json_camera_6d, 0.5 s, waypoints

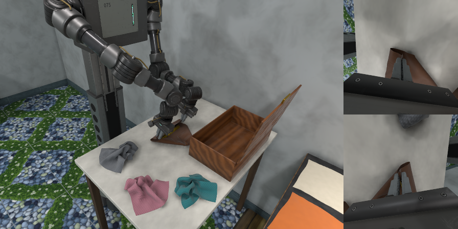R -68 115 1186, -26 69 68, -72 -61 34, 7. L 67 28 1319, -23 67 70, 72 61 -35, 2. Base. Camera 822, 4 -82 -57
{"right": {"position": [-0.068, 0.115, 1.186], "rotation": [-0.647, 0.395, -0.653, -0.716, -0.609, 0.341], "gripper": 0.007}, "left": {"position": [0.067, 0.028, 1.319], "rotation": [0.658, -0.424, 0.622, 0.717, 0.605, -0.347], "gripper": 0.002}, "base": [0.000, 0.000, 0.000]}

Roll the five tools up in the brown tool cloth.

{"right": {"position": [-0.066, 0.131, 1.195], "rotation": [-0.652, 0.401, -0.643, -0.691, -0.664, 0.287], "gripper": 0.007}, "left": {"position": [0.070, 0.044, 1.327], "rotation": [0.659, -0.423, 0.622, 0.695, 0.658, -0.289], "gripper": 0.000}, "base": [0.000, 0.000, 0.001]}
